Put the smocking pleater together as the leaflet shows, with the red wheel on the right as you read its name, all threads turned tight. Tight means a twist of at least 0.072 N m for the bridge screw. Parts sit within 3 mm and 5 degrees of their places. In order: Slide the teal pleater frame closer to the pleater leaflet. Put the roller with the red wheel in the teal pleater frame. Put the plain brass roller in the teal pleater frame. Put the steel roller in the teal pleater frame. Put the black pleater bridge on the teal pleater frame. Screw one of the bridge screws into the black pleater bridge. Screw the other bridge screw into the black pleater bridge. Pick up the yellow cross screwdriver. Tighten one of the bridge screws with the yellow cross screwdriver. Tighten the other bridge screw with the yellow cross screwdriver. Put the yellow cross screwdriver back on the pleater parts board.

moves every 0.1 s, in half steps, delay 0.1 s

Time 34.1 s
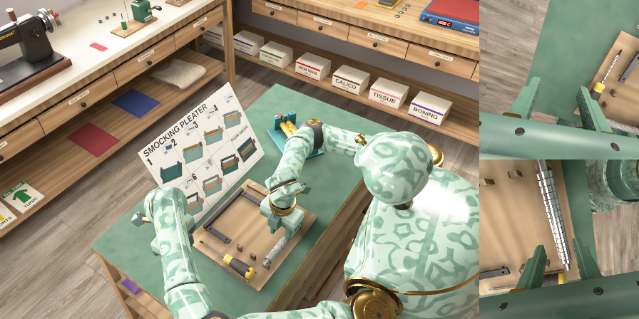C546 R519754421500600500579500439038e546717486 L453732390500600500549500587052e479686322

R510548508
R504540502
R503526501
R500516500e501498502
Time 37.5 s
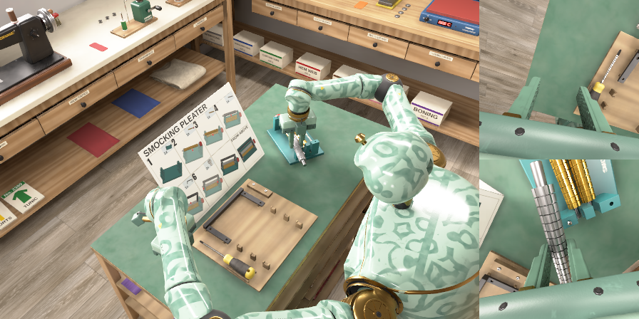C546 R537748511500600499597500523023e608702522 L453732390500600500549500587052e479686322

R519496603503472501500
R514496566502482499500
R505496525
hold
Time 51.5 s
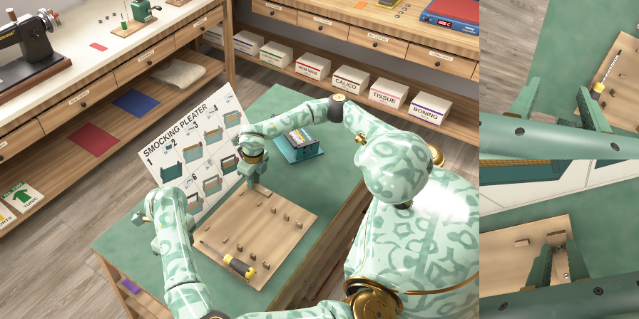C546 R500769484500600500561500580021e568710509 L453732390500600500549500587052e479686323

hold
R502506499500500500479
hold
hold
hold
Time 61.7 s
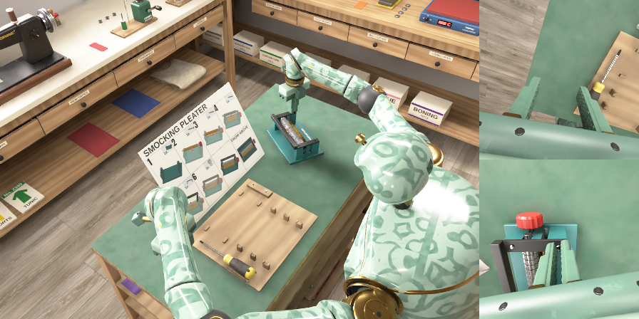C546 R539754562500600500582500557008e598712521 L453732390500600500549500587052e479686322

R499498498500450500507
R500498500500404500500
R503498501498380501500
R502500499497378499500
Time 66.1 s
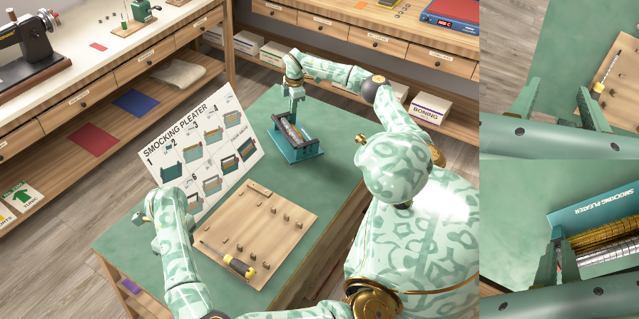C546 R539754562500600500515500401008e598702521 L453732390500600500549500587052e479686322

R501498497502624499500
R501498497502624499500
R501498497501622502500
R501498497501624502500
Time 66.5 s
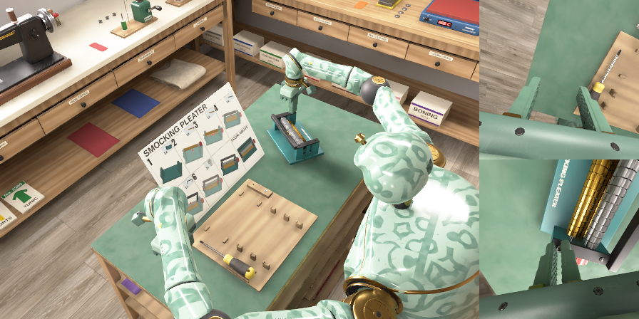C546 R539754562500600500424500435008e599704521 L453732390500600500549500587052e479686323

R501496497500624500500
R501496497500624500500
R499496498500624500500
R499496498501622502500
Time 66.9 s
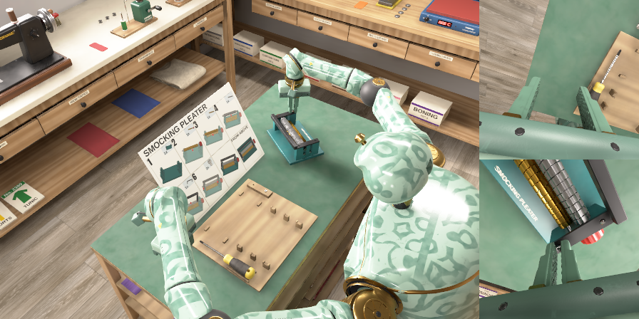C546 R539754562500600500402500519008e598706521 L453732390500600500549500587052e479687323

R499496498501622502500
R499496498501624502500
R499496498500624500500
R499496498501624502500
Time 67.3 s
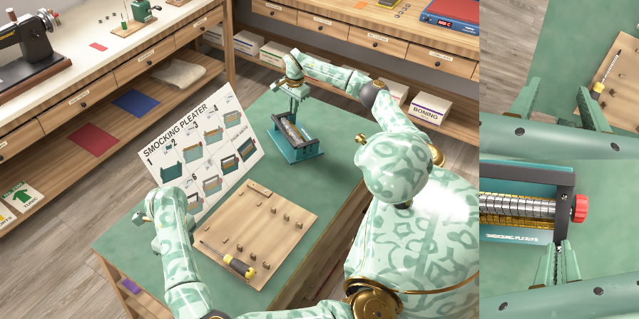C546 R539754562500600500444500583008e598707521 L453732390500600500549500587052e479686323

R499496498501622502500
R499496498501622502500
R497496499501624502500
R497496499501624502500
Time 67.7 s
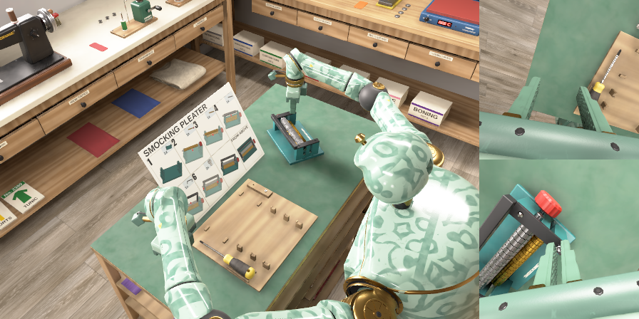C546 R539754562500600500530500596008e598709521 L453732390500600500549500587052e479686322

R497496499501614502500
R497496499501572502500
R497496499501528502500
hold
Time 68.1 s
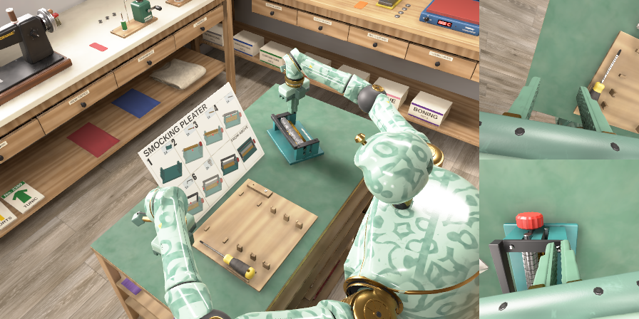C546 R539754562500600500582500557008e597711521 L453732390500600500549500587052e479686323

hold
R498496501500448500510
R498496501500398500507
R499496498500378500500
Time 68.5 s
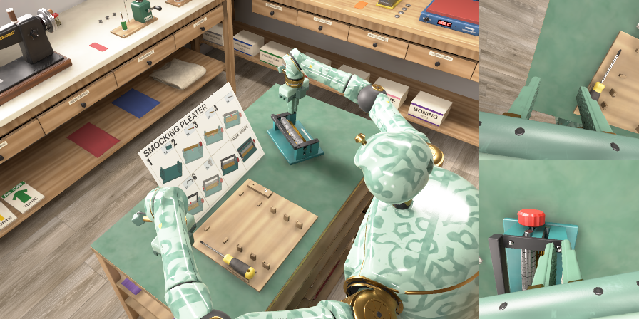C546 R538754562500600500558500582015e597710521 L453732390500600500549500587052e480686322

R502498499500378500500
R503498501500376500500
R502498499498376501500
R501500497499376498500
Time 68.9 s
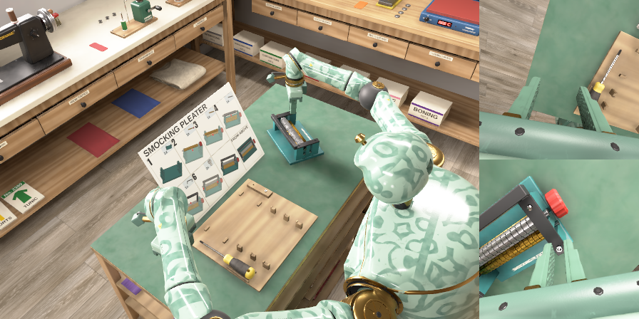C546 R539754562500600500484500599015e598708521 L453732390500600500549500587052e479687322

R502500499500378500500
R500498500500376500500
R500498500500376500500
R500498500500376500500
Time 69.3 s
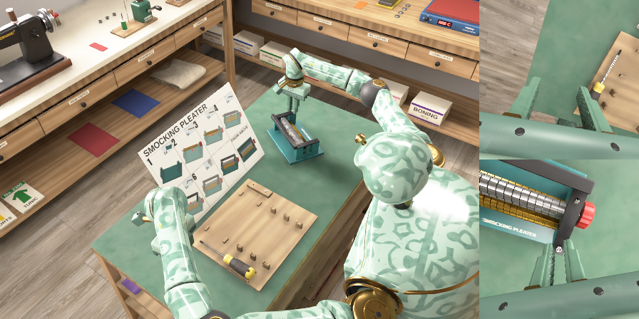C546 R539754562500600500413500549015e598706521 L453732390500600500549500587052e479687323

R502498499499376498500
R502498499499378498500
R502498499500376500500
R502500499498376501500
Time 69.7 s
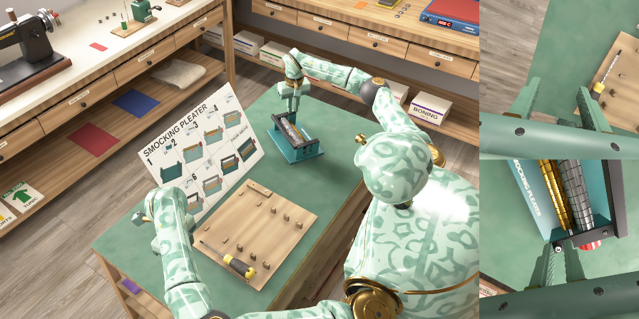C546 R539754562500600500412500452015e598704521 L453732390500600500549500587052e479687322

R502500499498378501500
R500498500500376500500
R500498500500376500500
R500498500500378500500
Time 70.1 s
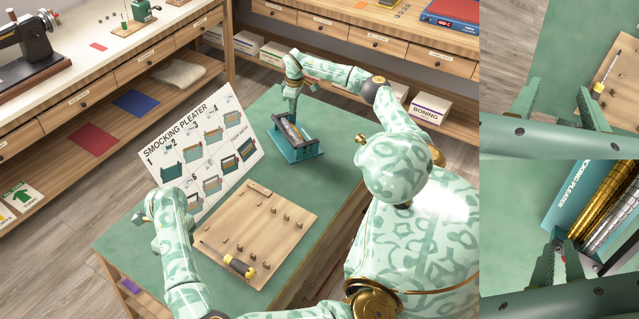C546 R539754562500600500483500401015e598702521 L453732390500600500549500587052e479687322

R502500499500378500500
R502498499500376500500
R502498499497376499500
R502498499499376498500
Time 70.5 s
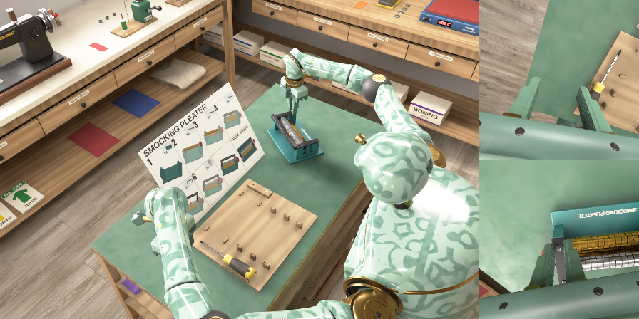C546 R539754562500600500557501418015e599701521 L453732390500600500549500587052e479687322

R500498500500376500500
R500498500500378500500
R502500499499386498500
R502500499499426498500
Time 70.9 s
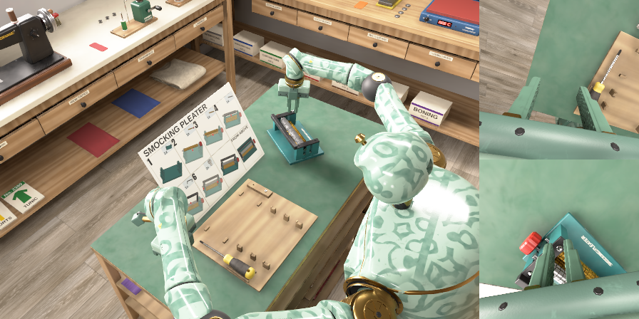C546 R539754562500600500600500493015e599699521 L453732390500600500549500587052e479687322

R502498499498472501500
hold
hold
R500500500500500500485
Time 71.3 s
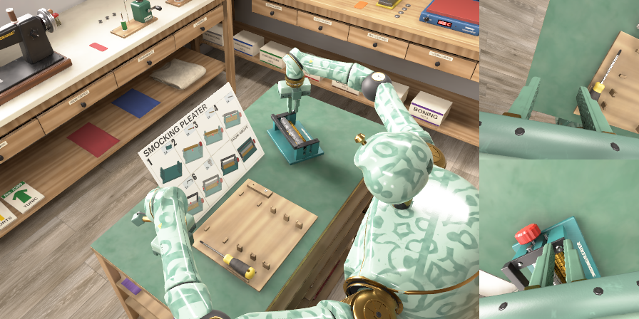C546 R539754562500600500599500515015e599699521 L453732390500600500549500587052e479687322

hold
hold
hold
R499500498500510500500
R499500498500550500500
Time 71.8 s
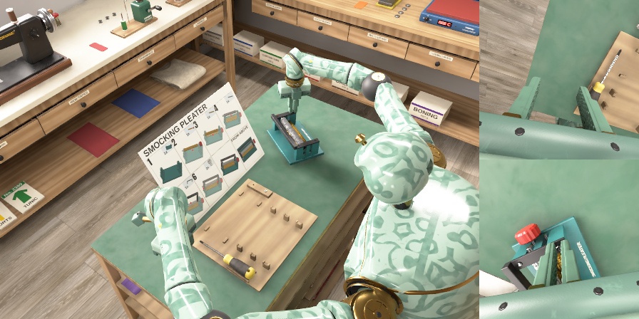C546 R539754562500600500599500515008e598699521 L453732390500600500549500587052e479687323

R499500498502594499500
R500500500502618499500
R500500500501622502500
R500500500501624502500
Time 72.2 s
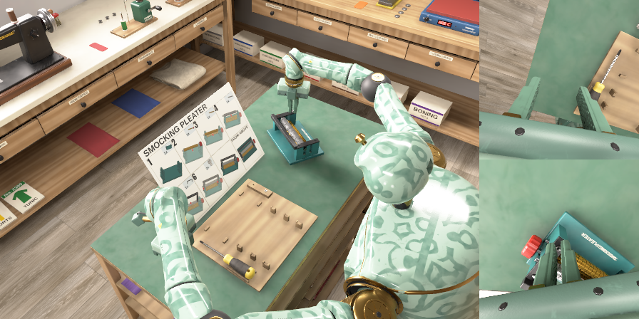C546 R539754562501600500592499460008e598700521 L453732390500600500549500587052e479687323

R500498500501624502500
R499498498501624502500
R499498498501622502500
R499498498500622500500
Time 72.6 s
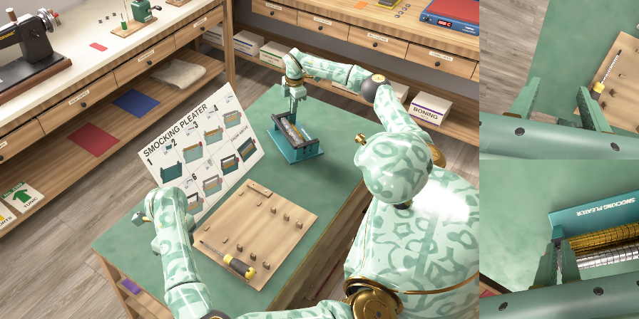C546 R539754562500600500525500403008e598701521 L453732390500600500549500587052e479687322

R501498497500622500500
R501498497502624499500
R501498497503624501500
R499498498501624502500
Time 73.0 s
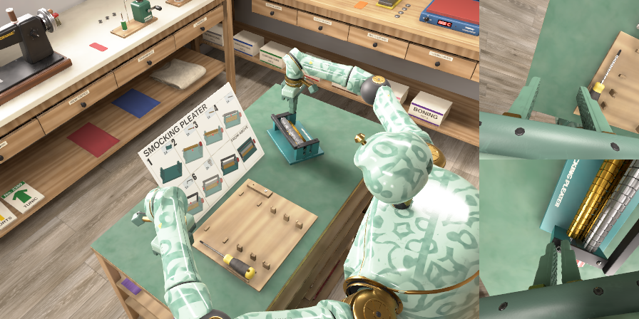C546 R539754562500600500440500420008e598703521 L453732390500600500549500587052e479686322

R499498498500622500500
R499498498500622500500
R499498498501622502500
R499498498501624502500
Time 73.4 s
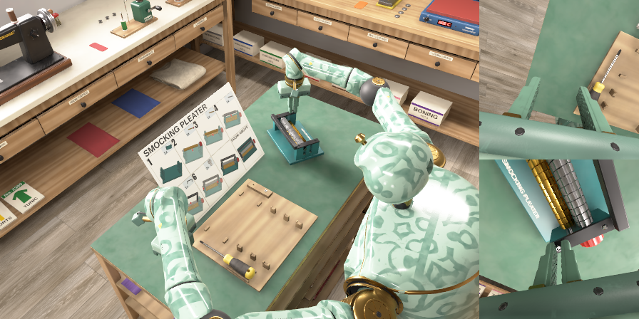C546 R539754562500600500400500508008e598705521 L453732390500600500549500587052e479686323

R499498498501624502500
R499498498501622502500
R499498498501622502500
R499496498501624502500
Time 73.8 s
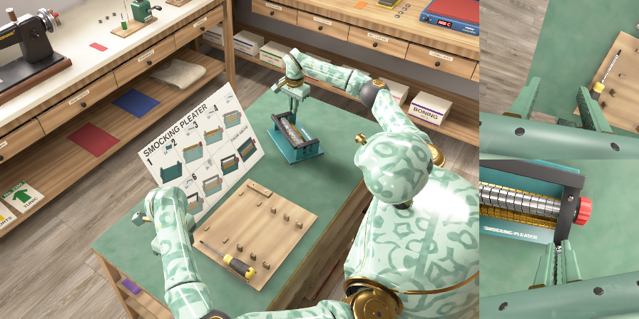C546 R539754562500600500435500576008e598707521 L453732390500600500549500587052e479686323

R499496498501624502500
R499496498501624502500
R497496499501624502500
R497496499501622502500
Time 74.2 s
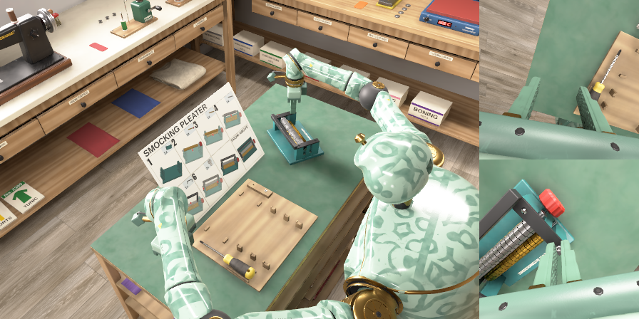C546 R539754562500600500519500598008e598709521 L453732390500600500549500587052e479687322

R497496499501614502500
R497496499501574502500
hold
hold
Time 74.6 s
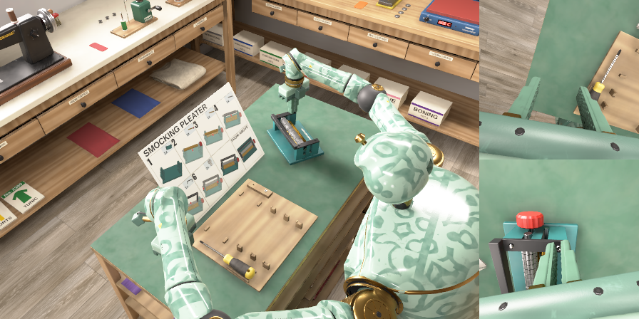C546 R539754562501600500581500558008e597711521 L453732390500600500549500587052e479686323

hold
R500496500501450502510
R500496500499400503507
R499496498498376501500
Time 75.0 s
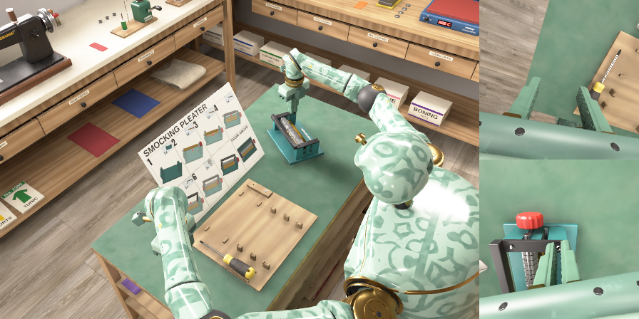C546 R539754562501600500575500566008e598711521 L453732390500600500549500587052e479686323

R500498500500376500500
R500500500500378500500
R502500499500376500500
R502498499500376500500
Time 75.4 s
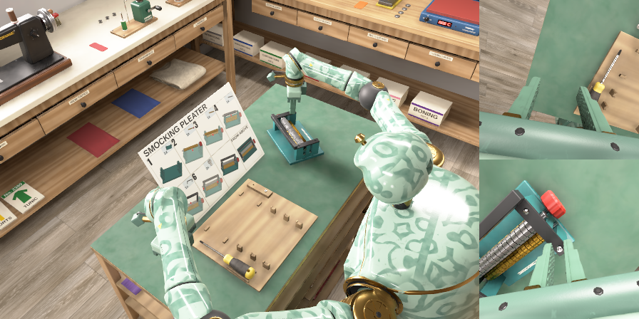C546 R538754562500600500495500600015e598708521 L453732390500600500549500587052e479687322

R502498499500376500500
R502498499499378498500
R500498500500378500500
R500498500500376500500
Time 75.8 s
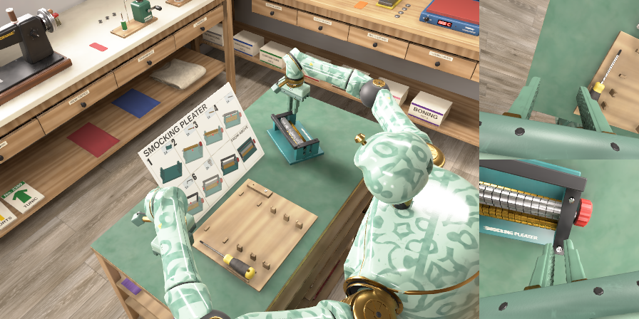C546 R539754562500600500419500558015e598706521 L453732390500600500549500587052e479687322

R502500499500376500500
R502500499500376500500
R502498499500378500500
R502498499500376500500
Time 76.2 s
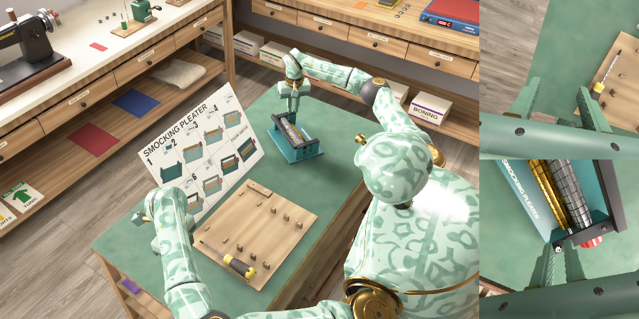C546 R539754562500600500404500473015e599704521 L453732390500600500549500587052e479687322

R500498500500376500500
R500500500499376498500
R500498500499378498500
R502498499498376501500
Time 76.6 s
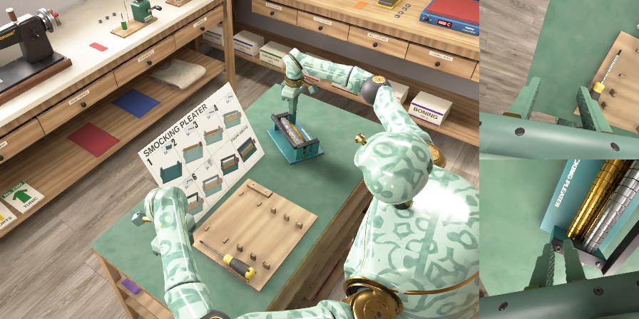C546 R539754562500600500461500408015e598702521 L453732390500600500549500587052e479687322

R502498499498376501500
R502498499500378500500
R500498500500378500500
R502500499499376498500
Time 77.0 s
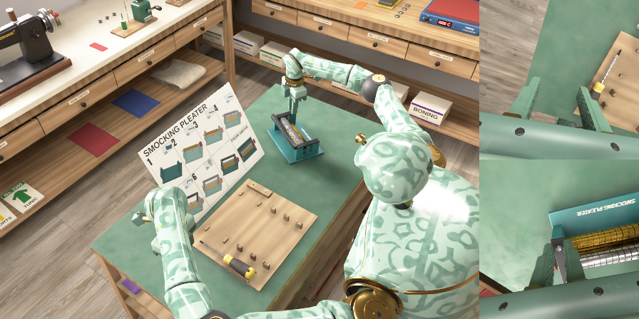C546 R539754562500600500547500412015e599701521 L453732390500600500549500587052e479686322

R502498499500376500500
R502498499498376501500
R502498499499386498500
R500500500499428498500
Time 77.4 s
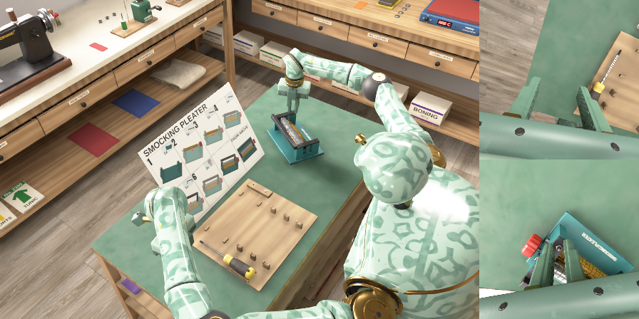C546 R539754562499600500599501483015e599699521 L453732390500600500549500587052e479686322

R500498500500472500500
hold
R502498499500500500500
hold
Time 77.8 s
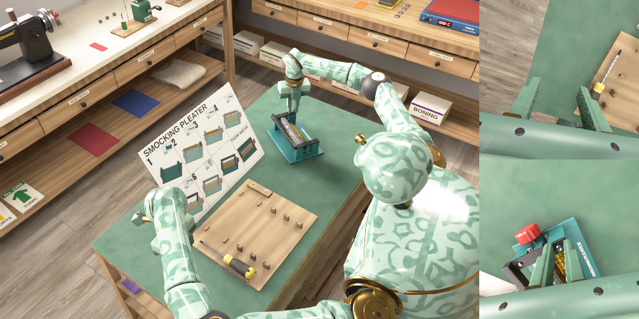C546 R539754562500600500599500515015e598699520 L453732390500600500549500587052e479686322

hold
R502500499500500500485
hold
hold
hold
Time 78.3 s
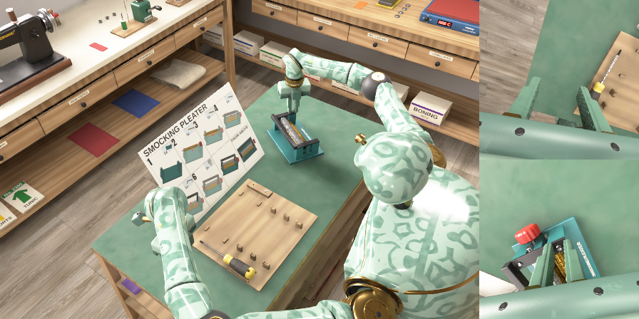C546 R539754562500600500599500516015e598699520 L453732390500600500549500587052e479686322

hold
hold
R500498500500508500500
R500498500500550500500
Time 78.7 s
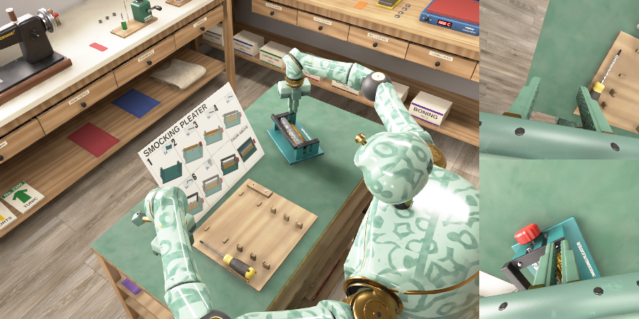C546 R539754562500600500599500515008e598699520 L453732390500600500549500587052e479686323

R500498500501596502500
R500498500503618501500
R500498500501622502500
R500498500500622500500
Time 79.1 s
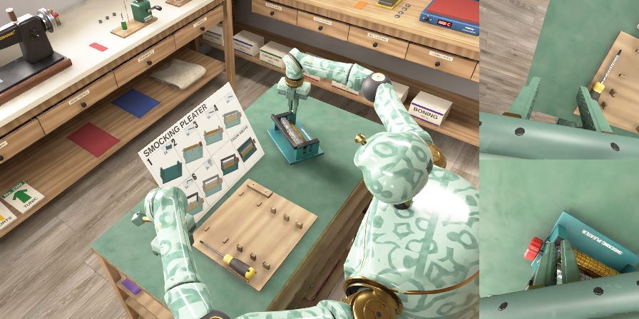C546 R539754562500600500580500440008e598700521 L453732390500600500549500587052e479686322

R500498500500624500500
R500498500502624499500
R502498499503622501500
R502498499503622501500
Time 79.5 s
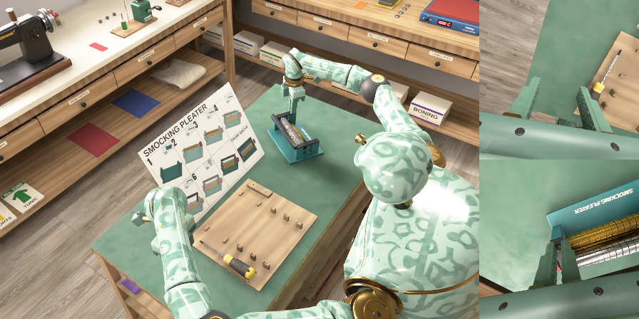C546 R539754562500600500514500401008e598701521 L453732390500600500549500587052e479686322

R502498499501622502500
R501498497500624500500
R501498497500624500500
R501498497500624500500
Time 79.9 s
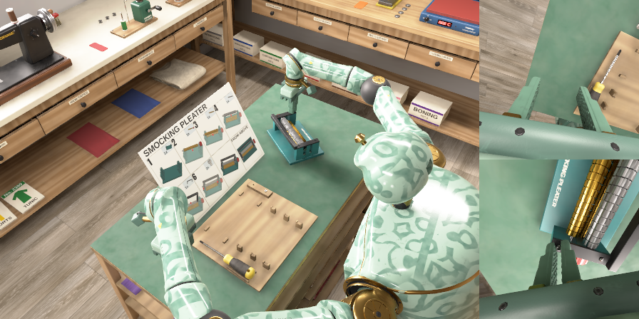C546 R539754562500600500432500427008e599703521 L453732390500600500549500587052e479686322

R501498497500624500500
R501498497500622500500
R501498497501622502500
R501498497501624502500
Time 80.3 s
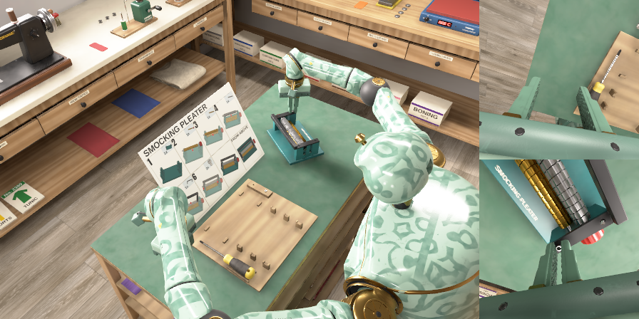C546 R539754562500600500400500507008e598705521 L453732390500600500549500587052e479686323

R499496498500624500500
R498496497500624500500
R498496497501622502500
R499496498501622502500
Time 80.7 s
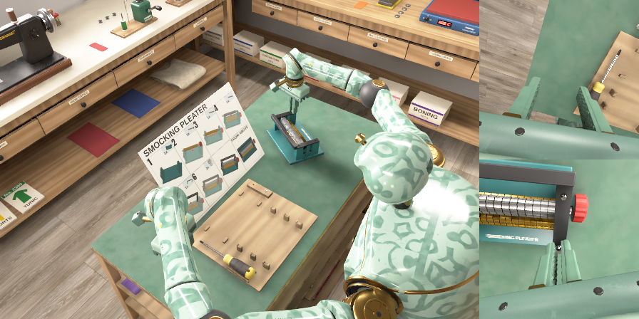C546 R539754562500600500444500583008e598706521 L453732390500600500549500587052e479687323

R499496498501622502500
R497496499501624502500
R497496499501622502500
R497496499501624502500
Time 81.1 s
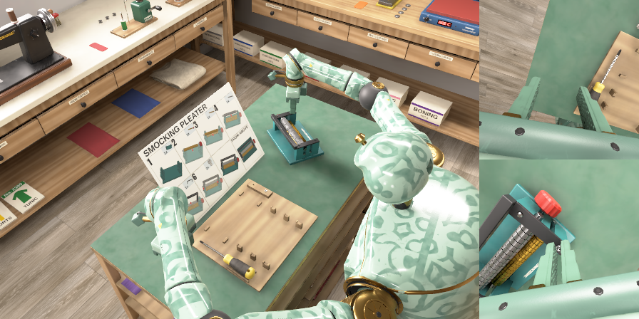C546 R539754562501600500529500596008e598709521 L453732390500600500549500587052e479686322

R497496499501616502500
R497496499501572502500
R498496501501528502500
hold
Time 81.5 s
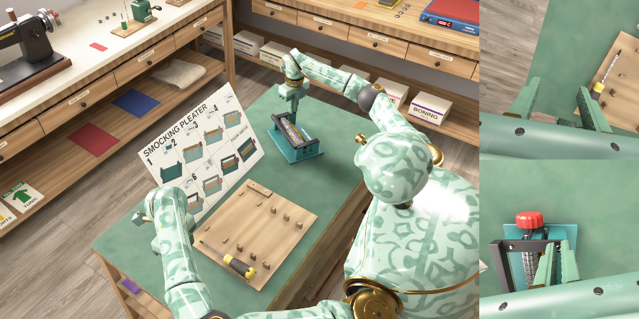C546 R539755562501600499582500557008e597711521 L453732390500600500549500587052e479686322

hold
R498496501501448502510
R498496501501398502507
R500498500500378500500
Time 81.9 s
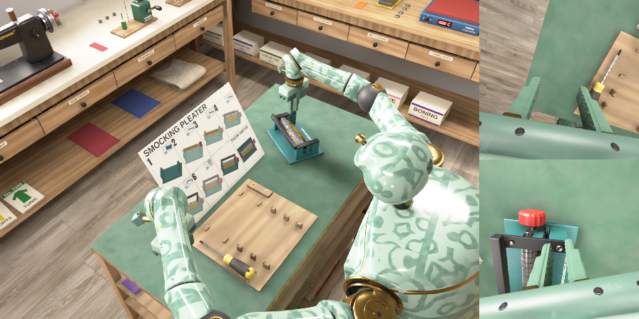C546 R539754562500600500558500581015e597710521 L453732390500600500549500587052e479686322

R502498499500376500500
R502498499500376500500
R502500499500378500500
R502500499500376500500
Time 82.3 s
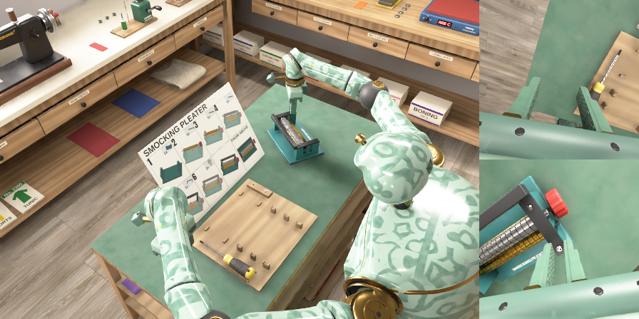C546 R539754562500600500484500599015e598708521 L453732390500600500549500587052e479687322

R500498500499376498500
R500498500499378498500
R500498500500376500500
R502498499500378500500
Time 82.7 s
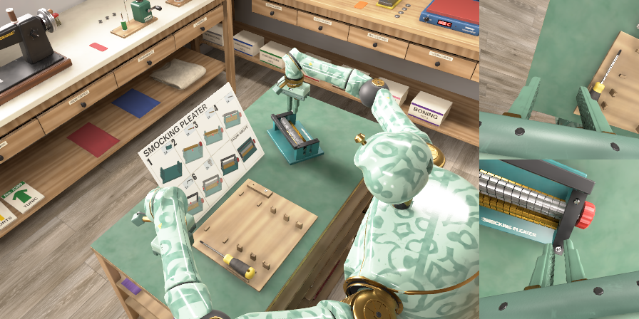C546 R539754562500600500413500549015e598706521 L453732390500600500549500587052e479686322

R502498499500378500500
R502498499500376500500
R502500499497376499500
R502500499499376498500
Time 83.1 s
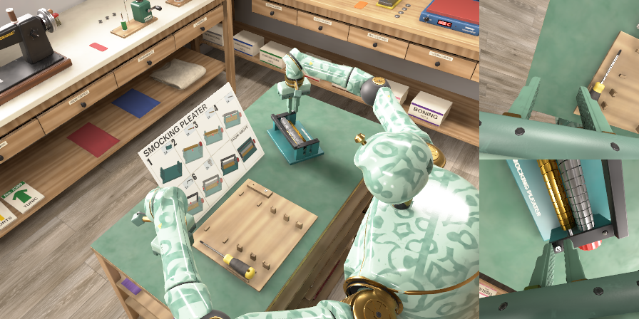C546 R539754562500600500412500452015e598703521 L453732390500600500549500587052e479687322

R500498500500376500500
R502498499498376501500
R502498499498378501500
R500500500500376500500
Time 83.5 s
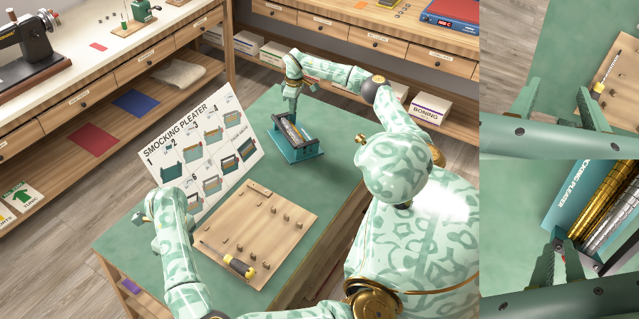C546 R539754562500600500472500404015e598702521 L453732390500600500549500587052e479687322

R500498500500376500500
R499498498500376500500
R502498499500376500500
R502500499499378498500
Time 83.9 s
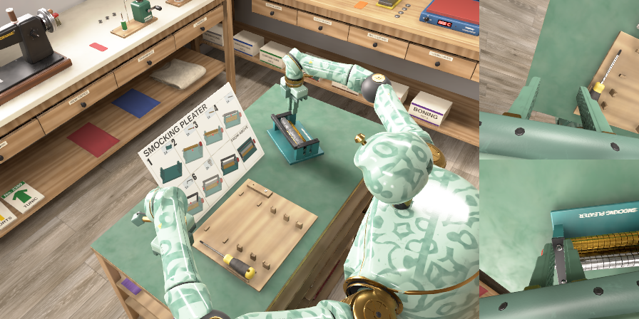C546 R538754562500600500558500418015e599701521 L453732390500600500549500587052e479686322

R502498499499378498500
R502498499497378499500
R502498499498384501500
R500498500500426500500
